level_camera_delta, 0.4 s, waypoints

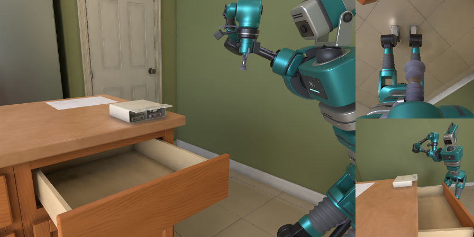R 214 63 897, -6 100 5, -14 -6 99, 40. Camera 1156, 0 25 97, 100 0 0

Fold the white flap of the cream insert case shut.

R502522500500500501500
